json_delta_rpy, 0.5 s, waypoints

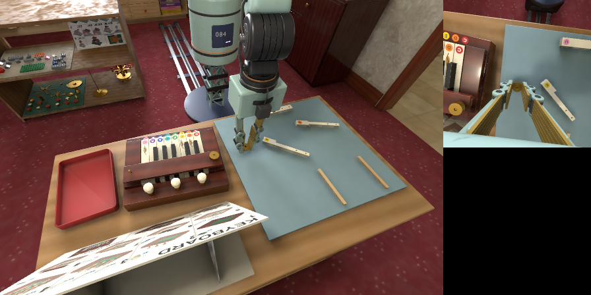R 869 -182 809, -1 0 -100, 2 100 0, 26. Camera 1247 -414 1332, -58 23 -78, 33 94 2

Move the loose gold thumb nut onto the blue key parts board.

{"arm": {"position": {"x": 0.1, "y": 0.1, "z": -13.2}, "rotation": {"roll": -0.1, "pitch": -0.4, "yaw": 0.1}, "grip": 0.24}}
